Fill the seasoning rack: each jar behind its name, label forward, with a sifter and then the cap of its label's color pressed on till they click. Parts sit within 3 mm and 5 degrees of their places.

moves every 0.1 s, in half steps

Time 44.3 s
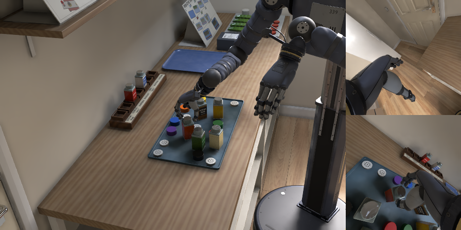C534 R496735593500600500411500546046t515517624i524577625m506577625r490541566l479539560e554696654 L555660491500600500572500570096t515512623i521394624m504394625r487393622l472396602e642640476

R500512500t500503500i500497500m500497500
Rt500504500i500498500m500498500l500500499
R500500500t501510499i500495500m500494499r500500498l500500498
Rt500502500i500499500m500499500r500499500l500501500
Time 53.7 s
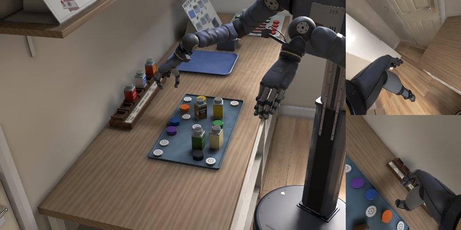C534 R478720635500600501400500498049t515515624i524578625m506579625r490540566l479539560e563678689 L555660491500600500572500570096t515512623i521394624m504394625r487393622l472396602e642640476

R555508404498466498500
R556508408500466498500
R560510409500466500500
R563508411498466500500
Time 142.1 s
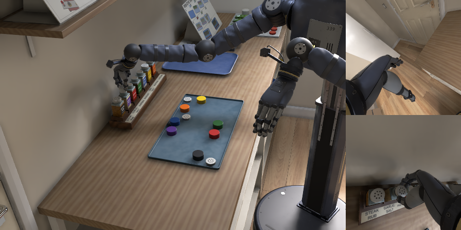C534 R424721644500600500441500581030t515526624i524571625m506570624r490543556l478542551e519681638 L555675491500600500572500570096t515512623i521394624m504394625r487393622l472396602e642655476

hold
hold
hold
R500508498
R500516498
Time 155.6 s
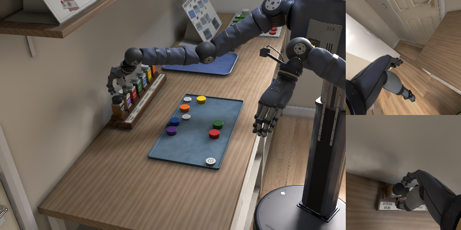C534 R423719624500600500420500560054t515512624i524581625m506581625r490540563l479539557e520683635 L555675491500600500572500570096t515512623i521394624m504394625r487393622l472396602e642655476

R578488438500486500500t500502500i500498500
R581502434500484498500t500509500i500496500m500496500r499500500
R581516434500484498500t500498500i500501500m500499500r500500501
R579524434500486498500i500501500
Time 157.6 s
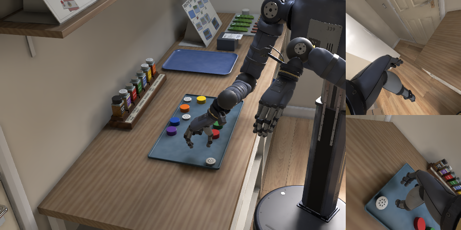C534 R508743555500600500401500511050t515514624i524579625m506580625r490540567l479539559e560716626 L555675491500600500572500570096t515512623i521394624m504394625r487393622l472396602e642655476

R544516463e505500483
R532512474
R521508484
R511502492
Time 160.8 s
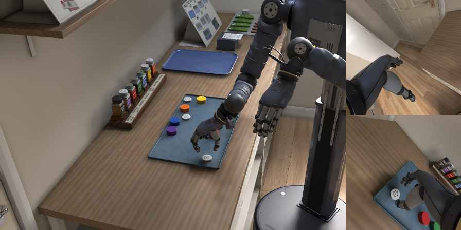C534 R512746554500600500401500510050t515514624i524579625m506579626r490540567l479539559e561716627 L555675491500600500572500570096t515512623i521394624m504394625r487393622l472396602e642655476

R500522500
R500544500
R500548500
R500538500t500503500i500497500m500497500
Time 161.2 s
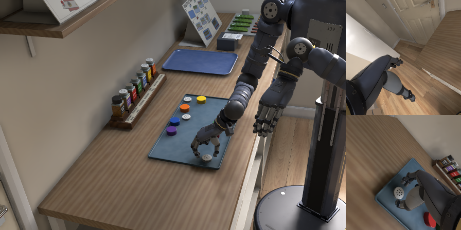C534 R512754554500600500401500510050t515514624i524579625m506579626r490540567l479539559e562717628 L555675491500600500572500570096t515512623i521394624m504394625r487393622l472396602e642655476

R500524500t501511499i499495500m500494499r500500499
R502512500t500503500i500497500m500498500
R502506500t501512498i499494499m500493498r500500498l500500499
R500502500t499496500i500501500m500501500r499500500l500500501
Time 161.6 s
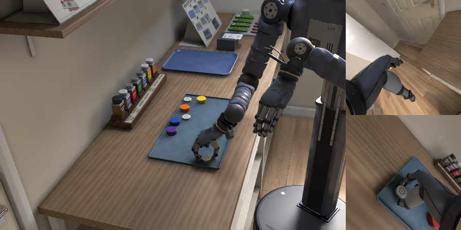C534 R512757554500600500401500510039t515521624i523575625m506575625r490540566l479539559e563717628 L555675491500600500572500570096t515512623i521394624m504394625r487393622l472396602e642655476

Rr500500501l500500501
Rt500503500i500498500m500498500r500500501l500500501
Rt502525494i499488498m500488497r500500498l500500498
Rt504541485i498479495m500480493r500500497l501500497
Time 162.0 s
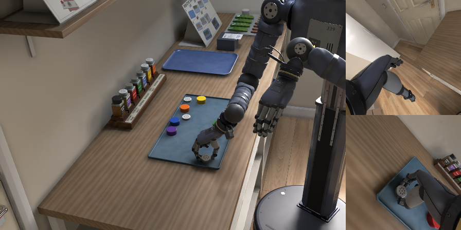C534 R512757554500600500401500510033t515524624i523572625m506572625r490540566l478539559e563717628 L555675491500600500572500570096t515512623i521394624m504394625r487393622l472396602e642655476

Rt505542481i498478493m499479491r500500497
R500500500i498476493m499477491r500500497l501501497
R500490500r500500497
R500478500t504540481r500500497l500500498
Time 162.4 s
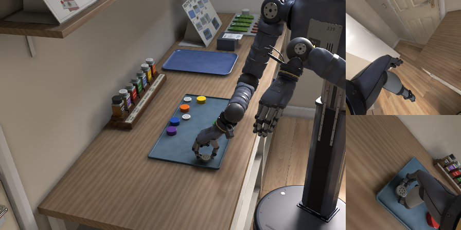C534 R512755554500600500401500510030t516526624i524571625m505570624r490540561l479540555e563717628 L555675491500600500572500570096t515512623i521394624m504394625r487393622l472396602e642655476

R500466500r500500497l500500498
R500460500e486496499
R500462500t504542480r500501497l500501498
R500468500
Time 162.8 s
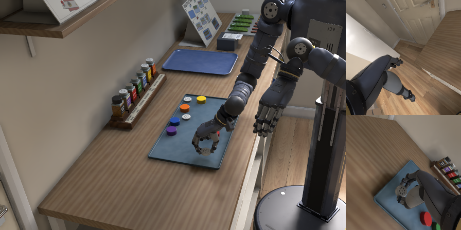C534 R512747554500600500401500510030t515526624i524571625m505570624r490541558l479540553e561716628 L555675491500600500572500570096t515512623i521394624m504394625r487393622l472396602e642655476

R500482500
Rr500501499l500501498
hold
hold
R490494514r499501499
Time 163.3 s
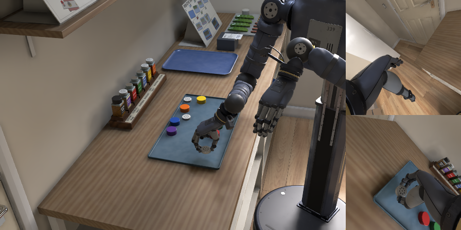C534 R512746554500600500401500510030t515526624i524571625m505571624r490542557l478542551e560716627 L555675491500600500572500570096t515512623i521394624m504394625r487393622l472396602e642655476

R477488531
R464484547500506500500
R454482558500514498500
R444476570500518500500
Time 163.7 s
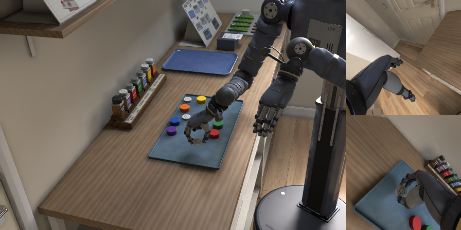C534 R505743563500600500401500515030t515526624i524571625m505571624r490542556l478542551e558715633 L555675491500600500572500570096t515512623i521394624m504394625r487393622l472396602e642655476

R440472579500520500500e475486539
R438470581500522500500e473484540
R436472581500524500500
R436472581500522500500
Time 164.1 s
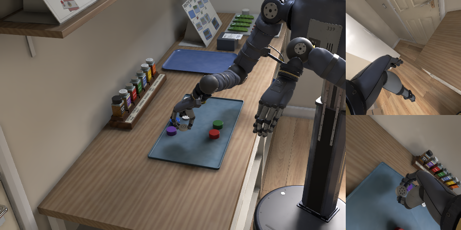C534 R490736583500600499406501533030t515526624i524571625m505571624r490542556l478542551e553713641 L555675491500600500572500570096t515512623i521394624m504394625r487393622l472396602e642655476

R436470583502522500500
R436470583502522500500
R436472581500522502500e473478528
R436472581500522502500
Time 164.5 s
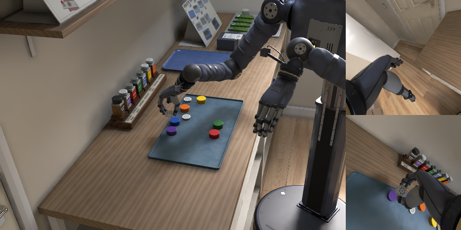C534 R476730601500600500412500548030t515526624i524571625m505571624r490542556l478542551e548709647 L555675491500600500572500570096t515512623i521394624m504394625r487393622l472396602e642655476

R436470581500522500500
R436470581500522500500
R436470581502522502500
R438470581502522502500
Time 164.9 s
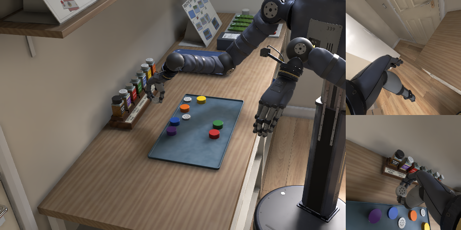C534 R461723619500600500422500562030t515526624i524571625m505571624r490542556l478542551e541703651 L555675491500600500572500570096t515512623i521394624m504394625r487393622l472396602e642655476

R436472581500522500500e465466517
R436472581500522500500
R436474583500522502500
R436484583500522502500
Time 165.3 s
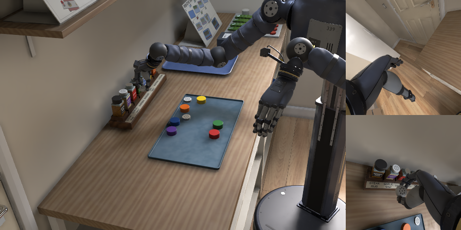C534 R447718637500600500433500574030t515526624i524571625m505571624r490542556l478542551e534696653 L555675491500600500572500570096t515512623i521394624m504394625r487393622l472396602e642655476

R436494583500522500500
R438504579500518500500
R441510574502512502500
R451512562t506542480i497477492m500479492r500501499
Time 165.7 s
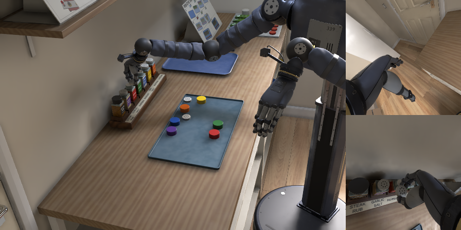C534 R434719654501600500442501582030t515526624i524571625m505571624r490542556l478542551e526688653 L555675491500600500572500570096t515512623i521394624m504394625r487393622l472396602e642655476

R462508548
R475508531500500502500
R485508519
R493506507
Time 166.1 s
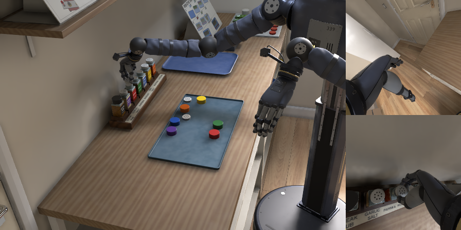C534 R429721660500600500442501582030t515526624i524571625m505571625r490543556l478542551e523683653 L555675491500600500572500570096t515512623i521394624m504394625r487393622l472396602e642655476

hold
hold
hold
R502508500
R500516498
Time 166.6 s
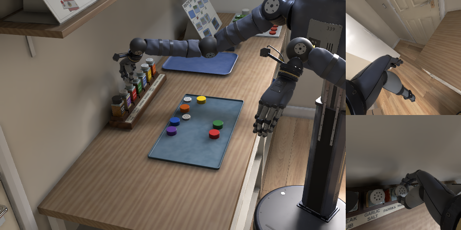C534 R429721660500600500442500582030t515526624i524571625m505571625r490543556l478542551e523683653 L555675491500600500572500570096t515512623i521394624m504394625r487393622l472396602e642655476

R500518498
R500516500
R500518502
R500518500
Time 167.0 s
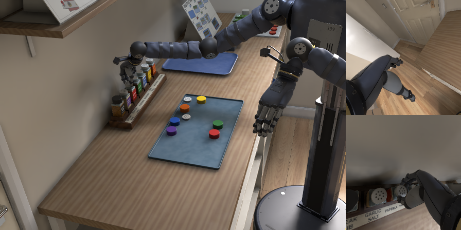C534 R429726660500600500442500582030t515526624i524571625m505571625r490543556l478542551e524684652 L555675491500600500572500570096t515512623i521394624m504394625r487393622l472396602e642655476

R502520500
R502522500
R502528500
R500534500
